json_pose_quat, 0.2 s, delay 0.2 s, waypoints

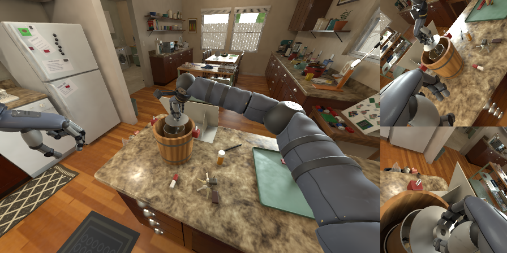R 673 -6 1166, 1 0 -100, 95 30 1, 22, tips 14 28 124, 21 64 125, 4 66 126, -12 59 122, -27 61 110. L 419 300 1244, 0 0 -100, -62 78 0, 30, tips 15 -24 124, 24 -69 125, 6 -69 125, -10 -40 66, -21 -39 59. Base. Camera 136 -10 1512, 79 -10 -61, -12 -99 0
{"right": {"position": [0.673, -0.006, 1.166], "rotation": [0.003, 0.591, 0.806, 0.004], "gripper": 0.022, "thumb": [0.014, 0.028, 0.124], "index": [0.021, 0.064, 0.125], "middle": [0.004, 0.066, 0.126], "ring": [-0.012, 0.059, 0.122], "little": [-0.027, 0.061, 0.110]}, "left": {"position": [0.419, 0.300, 1.244], "rotation": [0.001, -0.328, 0.945, -0.001], "gripper": 0.030, "thumb": [0.015, -0.024, 0.124], "index": [0.024, -0.069, 0.125], "middle": [0.006, -0.069, 0.125], "ring": [-0.010, -0.040, 0.066], "little": [-0.021, -0.039, 0.059]}, "base": [0.000, 0.000, 0.000]}

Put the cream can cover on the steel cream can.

{"right": {"position": [0.677, 0.004, 1.149], "rotation": [-0.004, 0.588, 0.809, 0.000], "gripper": 0.007, "thumb": [0.017, 0.049, 0.117], "index": [0.020, 0.053, 0.122], "middle": [0.005, 0.056, 0.122], "little": [-0.028, 0.063, 0.110]}, "left": {"rotation": [0.003, -0.328, 0.945, -0.001], "gripper": 0.029, "thumb": [0.015, -0.025, 0.124], "middle": [0.005, -0.068, 0.124], "ring": [-0.010, -0.040, 0.067], "little": [-0.021, -0.039, 0.060]}, "base": [0.000, 0.000, 0.001]}
